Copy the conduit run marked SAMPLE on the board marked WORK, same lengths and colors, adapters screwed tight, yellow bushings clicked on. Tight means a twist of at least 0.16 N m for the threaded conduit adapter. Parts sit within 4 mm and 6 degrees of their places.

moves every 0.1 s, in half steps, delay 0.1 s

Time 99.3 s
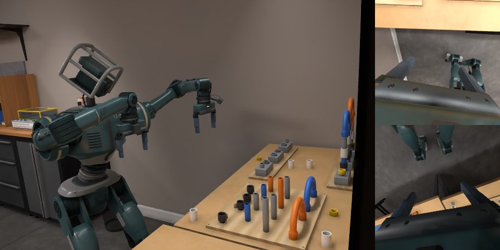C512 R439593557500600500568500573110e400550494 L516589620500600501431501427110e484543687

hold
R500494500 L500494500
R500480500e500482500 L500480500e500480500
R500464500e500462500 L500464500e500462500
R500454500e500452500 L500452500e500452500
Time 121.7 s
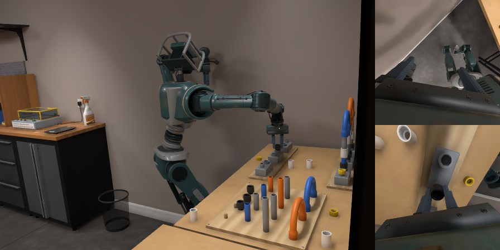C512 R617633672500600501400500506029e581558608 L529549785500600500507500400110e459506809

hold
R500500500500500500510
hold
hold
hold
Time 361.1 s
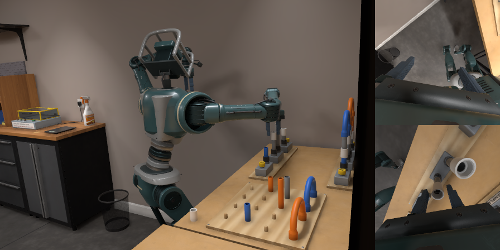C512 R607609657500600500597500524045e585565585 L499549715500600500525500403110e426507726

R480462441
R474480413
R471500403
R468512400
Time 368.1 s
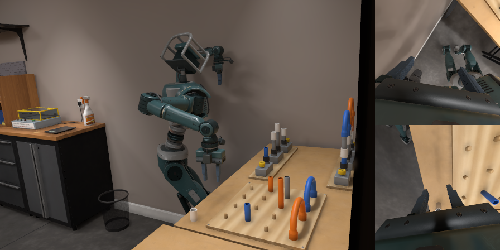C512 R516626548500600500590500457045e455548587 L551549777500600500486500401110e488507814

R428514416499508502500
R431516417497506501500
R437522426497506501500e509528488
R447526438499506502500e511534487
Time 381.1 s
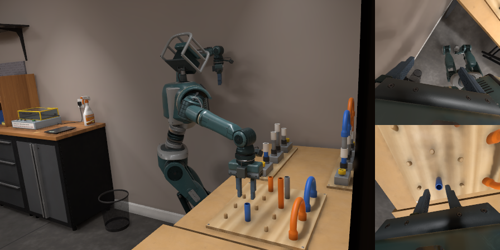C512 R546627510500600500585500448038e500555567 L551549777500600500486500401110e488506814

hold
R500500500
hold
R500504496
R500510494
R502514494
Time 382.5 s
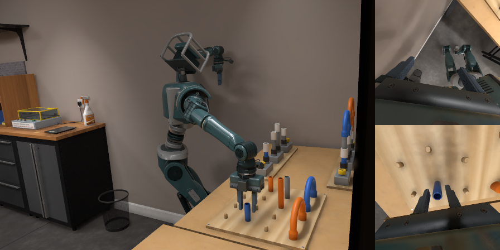C512 R546640509500600500585500448038e506558567 L551549777500600500486500401110e488506814

hold
hold
R500500500500500500462
hold
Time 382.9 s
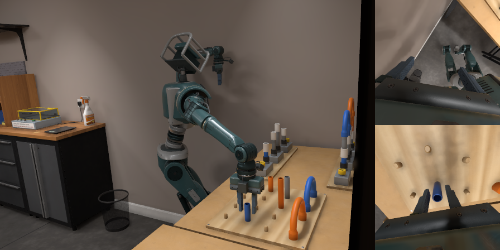C512 R546641509500600500585500448038e506558567 L551549777500600500486500401110e488506814

hold
hold
hold
hold
R500490500e490504498
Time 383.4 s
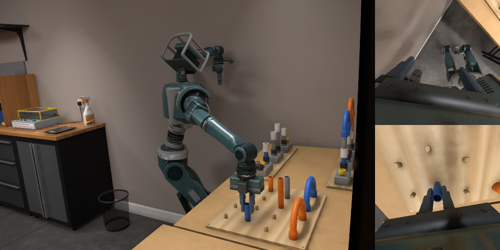C512 R546641509500600500585500448020e506558567 L551549777500600500486500401110e488506814

R500464500
R510440506
R533428519
R558434538
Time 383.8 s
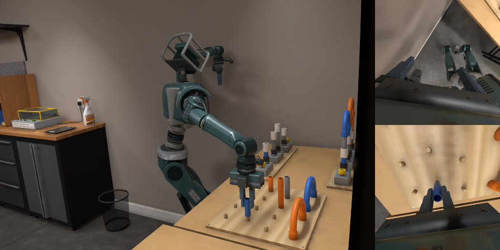C512 R547634509500600500585500448020e503557567 L551549777500600500486500401110e488506814

R574450557
R579464572
R576470581
R569472587e502502501
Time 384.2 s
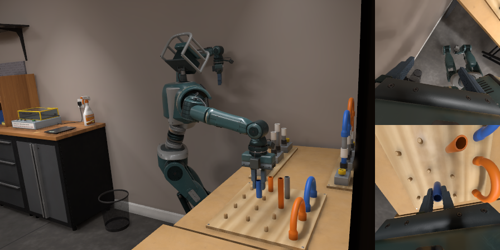C512 R561622520500600500585500448020e503555567 L551549777500600500486500401110e488506814

R561472592e504504500
R557472595e509504499
R552474598e511504500
R550472599e515506499
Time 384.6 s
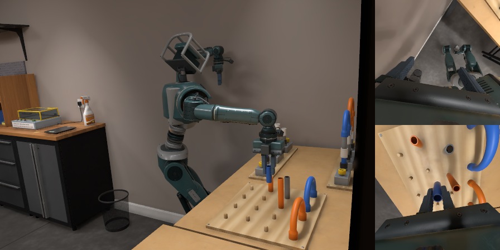C512 R574616540500600499585500448020e504555567 L551549777500600500486500401110e488506814

R545474599
R544474601
R539474603
R539474605503500499500
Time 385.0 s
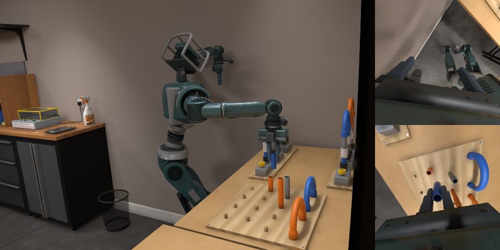C512 R583610561500600499585500448020e508556567 L551549777500600500486500401110e488506814

R536474606
R534474606
R532472605500500500500
R530472606
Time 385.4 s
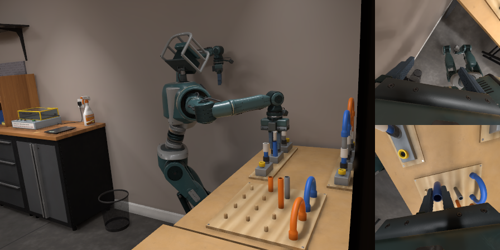C512 R590605583500600500585500448020e517558568 L551549777500600500486500401110e488506814

R529474608
R527474607
R527474607
R525472606e578500532 Le498500499
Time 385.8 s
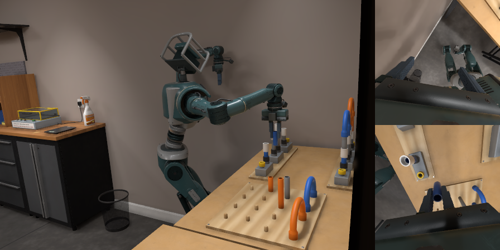C512 R596599605500600500585500448020e531561571 L551549777500600500486500401110e488506814

R523474607
R522472609
R522474609
R521478605e571484554 Le500500500
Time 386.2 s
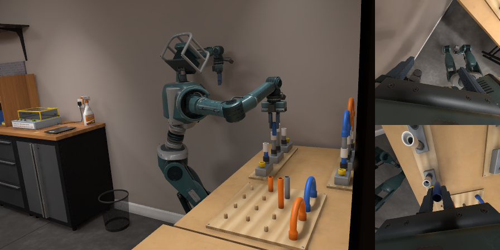C512 R601593628500600500585500448020e548561580 L551549777500600500486500401110e488506814

R518486597e558468550
R514496579e542472540
R508508550e526486527
R505516526503500499500
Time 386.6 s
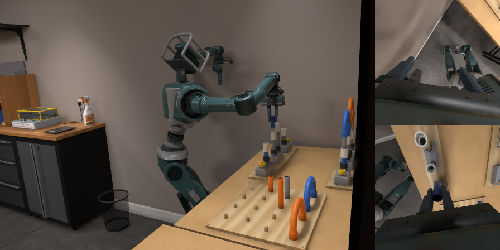C512 R605590648500600499585500448020e561556590 L551549777500600500486500401110e488506814

R501512509
hold
R500502500
hold
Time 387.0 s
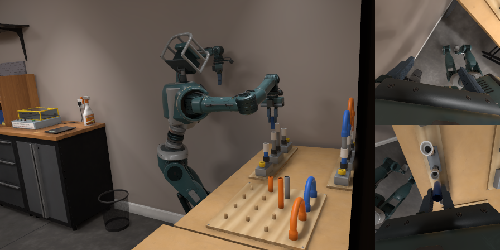C512 R605592652500600500585500448020e563556592 L551549777500600500486500401110e488506814

hold
hold
R505508510
R509516521
R510520525
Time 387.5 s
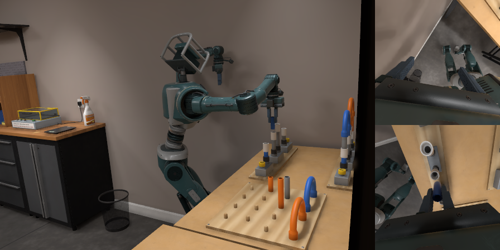C512 R605593652500600501585500448020e563556592 L551549777500600500486500401110e488506814

R507516520
R504512512
R502512505
R501516503
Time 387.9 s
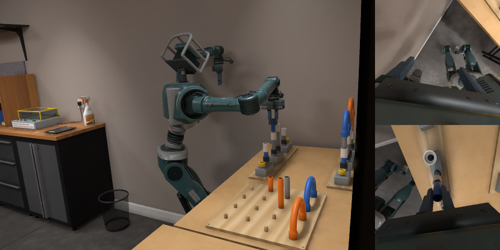C512 R607596656500600500585500448020e566558595 L551549777500600500486500401110e488506814

R502520501
R500514500
hold
hold
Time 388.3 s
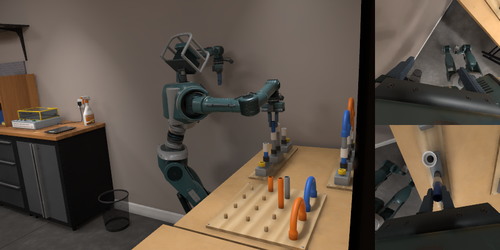C512 R607600657500600500585500448020e566559595 L551549777500600500486500401110e488506814

hold
R500510500
R500520500
R500520500
R500512500
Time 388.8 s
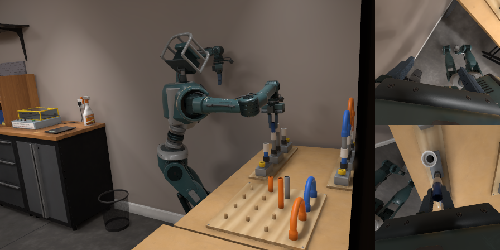C512 R607602657500600500585500448020e565560595 L551549777500600500486500401110e488506814

R500508500
hold
hold
R500500500
hold
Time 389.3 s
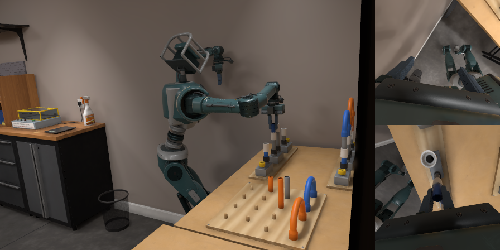C512 R607602657500600500585500448020e565560595 L551549777500600500486500401110e488506814

hold
hold
R500500500500500500518
hold
hold
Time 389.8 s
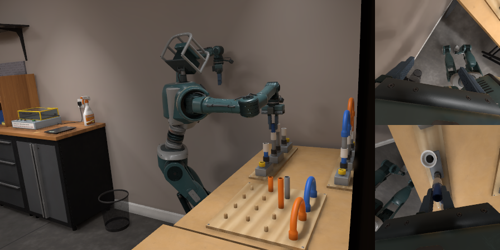C512 R607602657500600500585500448020e565560595 L551549777500600500486500401110e488506814

hold
hold
hold
R500492500
R500470500
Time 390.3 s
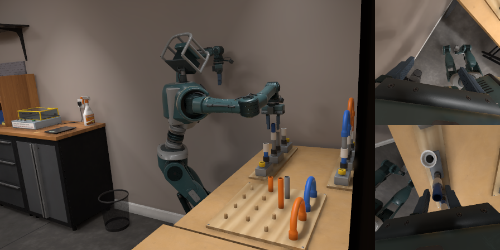C512 R607602657500600500585500448038e565560595 L551549777500600500486500401110e488506814

R499450491
R493444467
R488456437
R482484414
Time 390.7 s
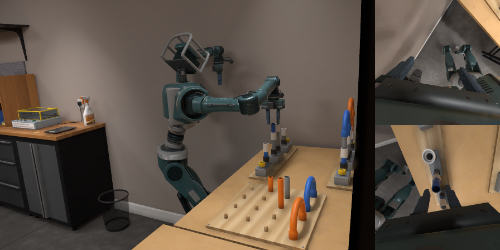C512 R607594654500600500585500448038e564557594 L551549777500600500486500401110e488506814

R479506400
R479516393
R477516393497500501500
R477516393
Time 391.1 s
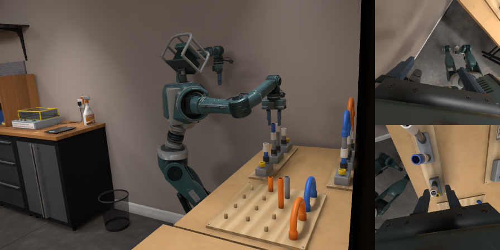C512 R603593634500600501585500448038e551558582 L551549777500600500486500401110e488506814

R479516395
R479516395
R479514393
R477514393
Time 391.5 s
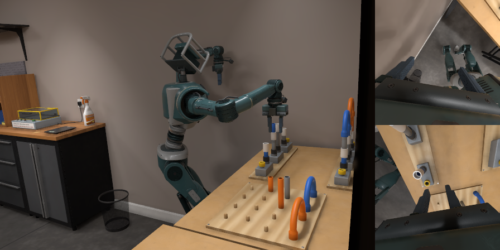C512 R598596612500600500586500448038e536559573 L551549777500600500486500401110e488506814

R477516393
R479516393
R479516395
R479514395
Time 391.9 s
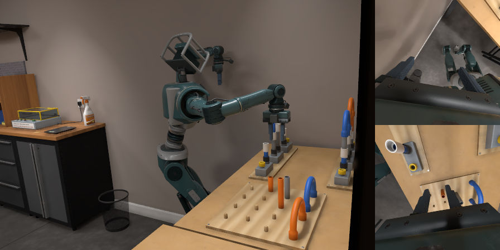C512 R594600589500600500585500448038e523559569 L551549777500600500486500401110e488506814

R477514394
R479514393
R477516393499500502500
R477516394
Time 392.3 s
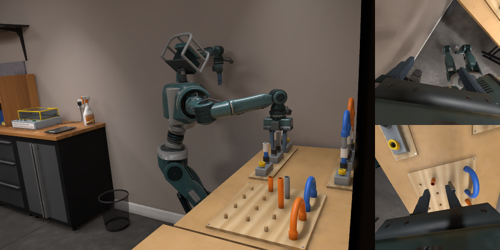C512 R590603567500600500585500448038e515559568 L551549777500600500486500401110e488506814

R479516395
R479516395
R479518400
R482524409
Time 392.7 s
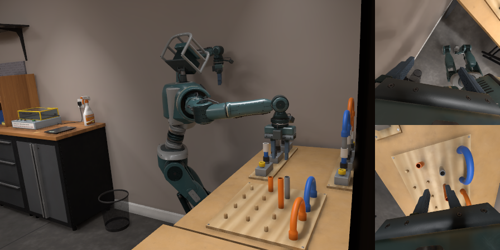C512 R585606544500600500585501448038e514558568 L551549777500600500486500401110e488506814

R486528430
R493528457
R497522480
R500512494
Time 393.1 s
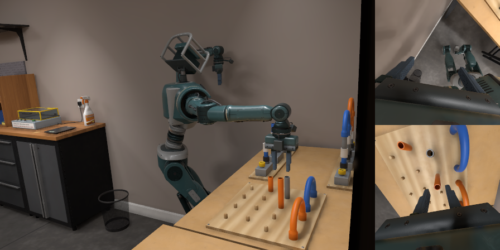C512 R582612529500600500585501448038e518559568 L551549777500600500486500401110e488506814

hold
R502502501
hold
hold
hold
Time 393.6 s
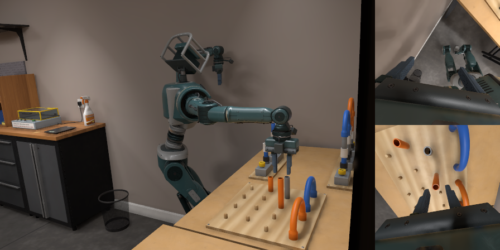C512 R582614528500600500585500448038e518559568 L551549777500600500486500401110e488506814

R495520502
R492540503
R493550502
R496548500
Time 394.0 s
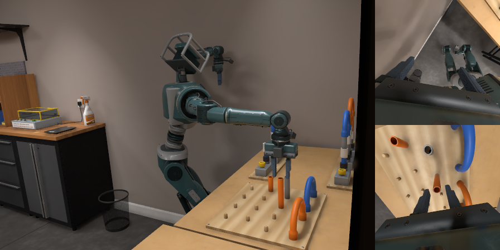C512 R581619529500600500585500448038e517559568 L551549777500600500486500401110e488506814

R500538500
R500524500
R500512500
hold
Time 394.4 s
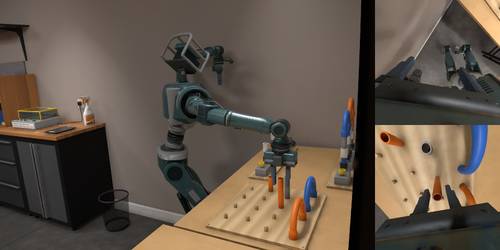C512 R581626529500600500585500448038e518560568 L551549777500600500486500401110e488506814

hold
hold
R500500500500500500462
hold
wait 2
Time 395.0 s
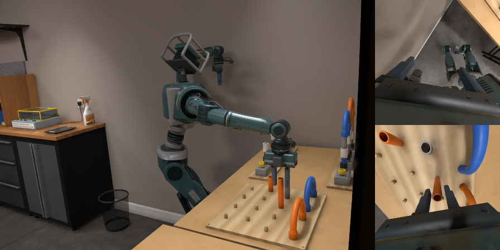C512 R581626529500600500585500448029e518560568 L551549777500600500486500401110e488506814

hold
hold
R500484500
R500456500
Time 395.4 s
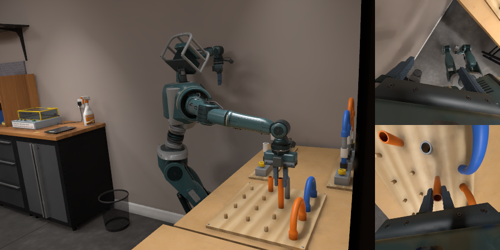C512 R581626529500600500585500448020e518560568 L551549777500600500486500401110e488506814

R507428509
R520412525
R536410546
R549420562
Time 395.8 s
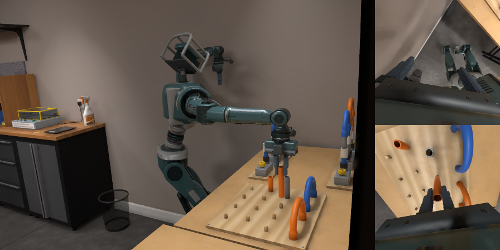C512 R583613531500600500585500448020e517559568 L551549777500600500486500401110e488506814

R557436574
R562454582
R566468590
R567476593501500498500
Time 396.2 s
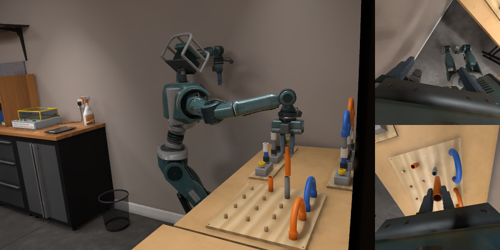C512 R594599545500600500585500448020e524560569 L551549777500600500486500401110e488506814

R566482594
R564486596
R563488597e558498522
R560488599e561498526
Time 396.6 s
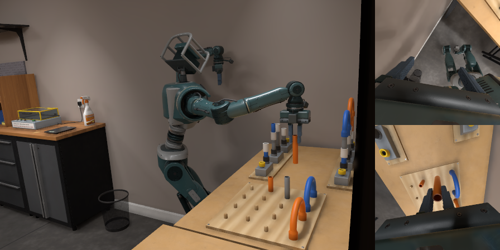C512 R607595565500600500585500448020e535561573 L551549777500600500486500401110e488506814

R560488599e563498531
R558490600e563500537
R555488601e563498542
R553488602e564498546
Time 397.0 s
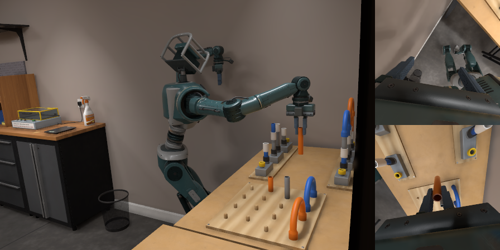C512 R620592586500600500585500448020e548560580 L551549777500600500486500401110e488506814

R550488603e562496550
R547488604e557484552 Le500500500
R545488605e550478554
R540486606
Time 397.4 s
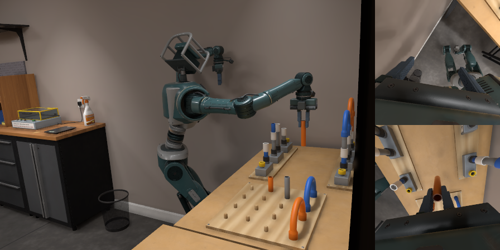C512 R630589608500600500585500448020e561559590 L551549777500600500486500401110e488506814

R537488609e548480564
R533488609e542474563
R527486612501500498500
R523486612
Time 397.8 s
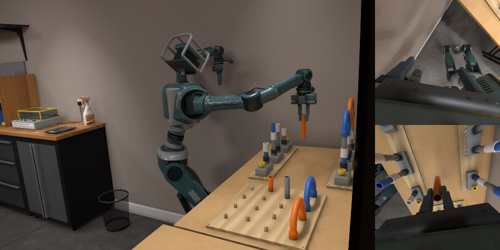C512 R638587631500600500585500448020e571554603 L551549777500600500486500401110e488506814

R516490613
R510488613
R503486615
R494486616
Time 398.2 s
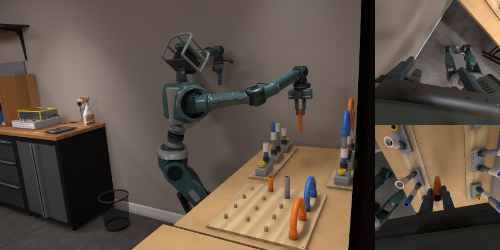C512 R641584655500600500586500448020e579551619 L551549777500600500486500401110e488506814

R484488614
R474488610e510484562
R468492604e502480550
R464500591
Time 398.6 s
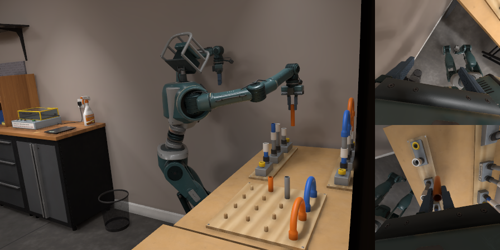C512 R638582679500600500586500448020e582548633 L551549777500600500486500401110e488506814

R469510569
R480518541
R491518518
R496510505
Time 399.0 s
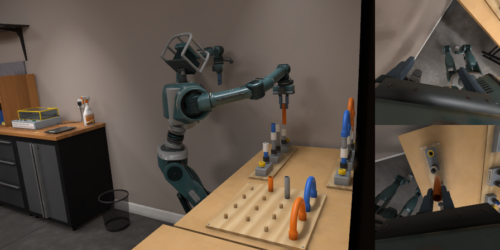C512 R632583694500600500586500448020e582548640 L551549777500600500486500401110e488506814

hold
R500500500
hold
hold
R503510510
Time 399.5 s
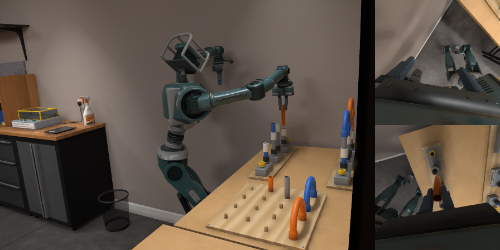C512 R631585694500600500585500448020e582548640 L551549777500600500486500401110e488506814

R507518522
R508522524
R505518519
R505514510
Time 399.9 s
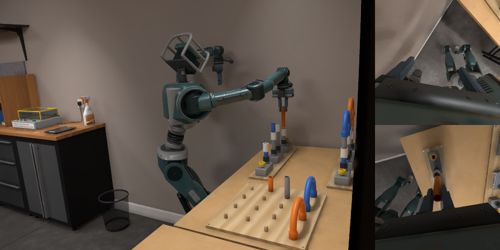C512 R632588698500600500586500448020e583550644 L551549777500600500486500401110e488506814

R502510505
R501516503
R499520502
R500514500
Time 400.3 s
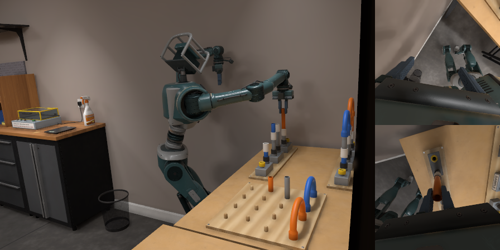C512 R633591700500600500586500448020e583551645 L551549777500600500486500401110e488506814

hold
hold
R500510500
R501520498
R501520498
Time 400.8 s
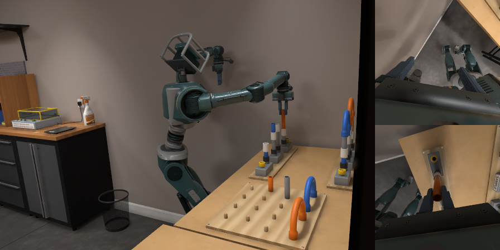C512 R633593700500600500585500448020e583552645 L551549777500600500486500401110e488506814

R500512500
hold
R500506500
hold
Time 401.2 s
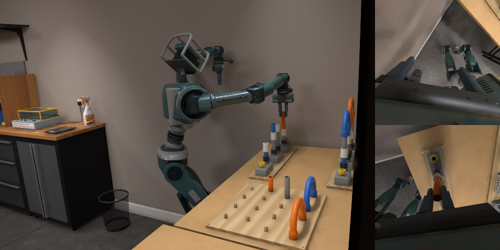C512 R633595699500600500585500448020e583554644 L551549777500600500486500401110e488506814

hold
R500500500
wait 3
R500500500500500500518
hold
hold
